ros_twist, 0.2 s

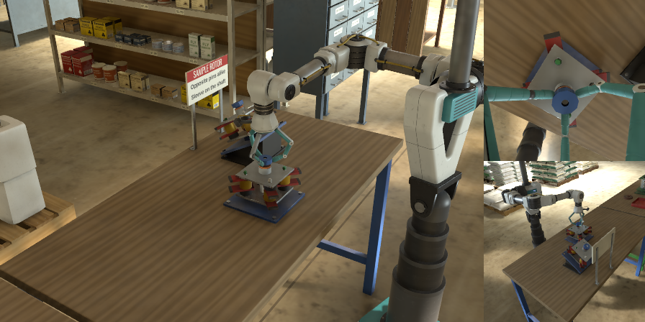R 465 235 126, 1 -6 -100, 34 -94 6, 40, tips 0 -26 166, 24 14 168, -21 14 167. Base. Camera -650 1309 988, 66 -58 -48, -66 -75 -1

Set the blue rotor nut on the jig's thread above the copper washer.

twist: {linear: {x: 0.000, y: 0.000, z: 0.000}, angular: {x: 0.04, y: 0.01, z: 0.67}}
gripper: {position: 0.044}
thumb: {thumb_x: 0.000, thumb_y: -0.012, thumb_z: 0.001}
index: {index_x: 0.012, index_y: 0.005, index_z: 0.003}
middle: {middle_x: -0.005, middle_y: 0.003, middle_z: -0.002}
cmd_vel: {linear: {x: 0.000, y: 0.000}, angular: {z: 0.00}}
